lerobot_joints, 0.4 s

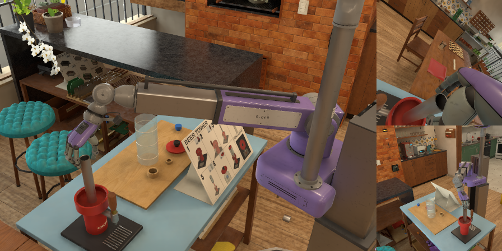R joints -49 98 237 25 -71 -45, 500 648 331, 1 -1 -100, -2 100 -1, 44, tips 15 18 122, 21 77 123, 4 77 123, -13 77 120, -28 79 106. Torso joints 712. Base. Camera -422 1083 1096, 60 -59 -54, -70 -72 1
{"j1.pos": -49.1, "j2.pos": 98.2, "j3.pos": 237.4, "j4.pos": 24.6, "j5.pos": -70.8, "j6.pos": -44.8, "grip.pos": 47, "thumb_x.pos": 15.1, "thumb_y.pos": 18.1, "thumb_z.pos": 121.9, "index_x.pos": 21.0, "index_y.pos": 76.8, "index_z.pos": 122.8, "middle_x.pos": 4.0, "middle_y.pos": 77.1, "middle_z.pos": 122.9, "ring_x.pos": -12.9, "ring_y.pos": 77.3, "ring_z.pos": 119.9, "little_x.pos": -27.8, "little_y.pos": 79.5, "little_z.pos": 106.4, "t1.pos": 711.8, "forward.pos": 0.0, "left.pos": 0.0, "turn_left.pos": 0.0}

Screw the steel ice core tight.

{"j1.pos": -47.0, "j2.pos": 97.6, "j3.pos": 283.4, "j4.pos": 34.9, "j5.pos": -84.7, "j6.pos": -70.3, "grip.pos": 27, "thumb_x.pos": 15.2, "thumb_y.pos": 29.2, "thumb_z.pos": 121.9, "index_x.pos": 21.0, "index_y.pos": 66.7, "index_z.pos": 122.8, "middle_x.pos": 4.0, "middle_y.pos": 66.5, "middle_z.pos": 122.9, "ring_x.pos": -12.9, "ring_y.pos": 68.0, "ring_z.pos": 119.9, "little_x.pos": -27.9, "little_y.pos": 66.1, "little_z.pos": 107.6, "t1.pos": 711.8, "forward.pos": 0.0, "left.pos": 0.0, "turn_left.pos": 0.0}
